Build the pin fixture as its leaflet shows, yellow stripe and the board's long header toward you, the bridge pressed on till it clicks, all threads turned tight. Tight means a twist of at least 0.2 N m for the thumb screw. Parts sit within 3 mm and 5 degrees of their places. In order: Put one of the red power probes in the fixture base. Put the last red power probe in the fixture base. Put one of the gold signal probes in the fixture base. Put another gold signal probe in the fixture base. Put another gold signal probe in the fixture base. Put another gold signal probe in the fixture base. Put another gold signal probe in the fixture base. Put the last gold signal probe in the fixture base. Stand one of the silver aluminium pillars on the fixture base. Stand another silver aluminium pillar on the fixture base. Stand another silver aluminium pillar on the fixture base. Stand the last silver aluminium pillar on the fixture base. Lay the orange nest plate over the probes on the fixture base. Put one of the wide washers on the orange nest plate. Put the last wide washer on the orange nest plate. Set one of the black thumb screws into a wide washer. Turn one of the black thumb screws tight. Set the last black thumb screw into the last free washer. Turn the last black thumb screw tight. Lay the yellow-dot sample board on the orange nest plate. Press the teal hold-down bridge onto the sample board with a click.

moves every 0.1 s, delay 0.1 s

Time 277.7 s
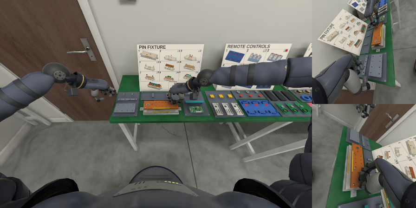C552 R525618346500600500415500553018t515529624i524562626m506562626r490543556l478541551e605531297 L432606341501600500419501442012t518472606i517434608m507457574r490460566l479461559e365564265 E500552

R502501496499526499500e508516498
R502501497500531500500e513533498
R502501497501535500500e509539501
R502500497501542499500
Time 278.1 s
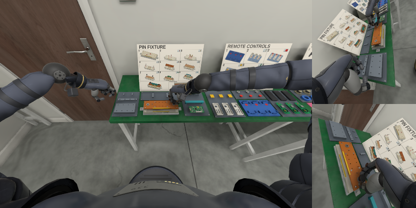C552 R525618346499600499444500583018t515529624i524562626m506562626r490543556l478541551e608542296 L432607341501600500419501442012t518472606i517434608m507457574r490460566l479461559e365564265 E500552

R502500498500549499500
R501500498500552499500t501509498i498489496m499489496
R501500497500553499500e462510526
R501500497500554499500e456504526
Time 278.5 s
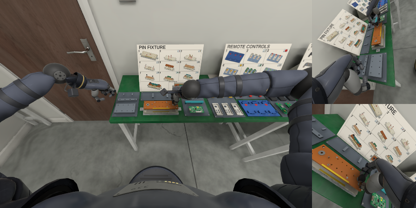C552 R525618346499600500522500598018t517528624i524561625m506561625r490543556l478541551e597548306 L432606341500600500419501442012t518472606i517434608m507457574r490460566l479461559e365564265 E500552

R501500497500554499500e455503523
R500500497499553499500t499511497m500493497e457505519
R500500497499553499500e455493516
R500500498499553499500e455475512
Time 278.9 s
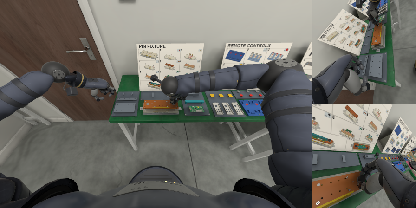C552 R525618346499600500585501552018t517528624i524561625m506560625r490543556l478541551e579548314 L432606341500600500419501442012t518472606i517434608m507457574r490460566l479461559e365564265 E500552

R500500498499553499500e457473508
R500499498500538499500
R500499499500516499500e488497502
hold
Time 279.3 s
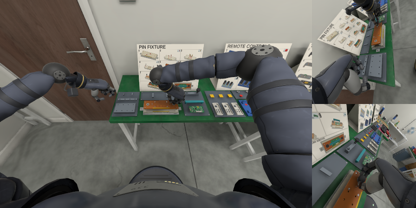C552 R525618345500600500600500500018t516527624i524560625m506560625r490543556l478541551e567541316 L432606341501600500419501442012t518472606i517434608m507457574r490460566l479461559e365564265 E500552

Rt499511497i498492498
Rt499510498i498494498m500495498
Rt499505499i499497499m500498499
Rt500499500i500500499m500501500
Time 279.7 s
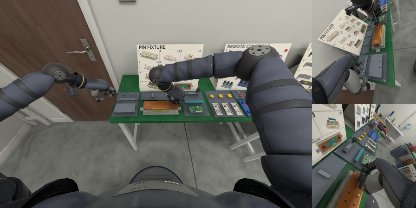C552 R525618346500600500600500501020t516526624i524561625m506560625r490543556l478541551e567541316 L432607341500600500419501442012t518472606i517434608m507457574r490460566l479461559e365564265 E500552

Rt500498500i501501500m500502500
R500500499t500497500i500503500m500503500
Rt500496500i500504500m500504500
Ri500507500m500508500r500499502l500499502
Rt499500500r500498506l500499503
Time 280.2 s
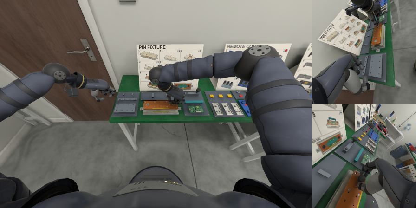C552 R525618345500600500600500501027t516523624i524565625m506564625r490543556l478541551e567541316 L432606341501600500419501442012t518472606i517434608m507457574r490460566l479461559e365564265 E500552

Ri500504500r500499505l501497504
Rr500499503l501499505
Rr500500502
R500500500500485500500r500500502l500500503
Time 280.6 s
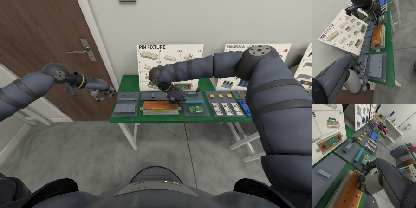C552 R525618345500600500600500501032t515524624i524570625m506570625r490541561l479539557e567541316 L432606341501600500419501442012t518472606i517434608m507457574r490460566l479461559e365564265 E500552

R500500500500463500500r500500502
R500499499500450500500r500500502l500500502e523482492
R501499499500447500500r500500502
R500500499500447500500r500500502e534484487
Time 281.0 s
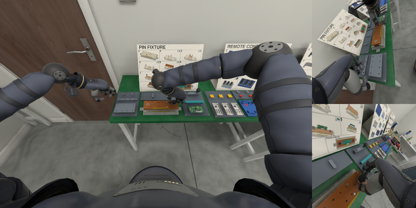C552 R525618346500600500584500554032t515524624i524570625m506570625r490541564l478539559e575535313 L432606341501600500419501442012t518472606i517434608m507457574r490460566l479461559e365564265 E500552

R500500500500447500500
R500500500500447500500r500499501e542490481
R501500499500447501500
R501500499500447501500e547505475
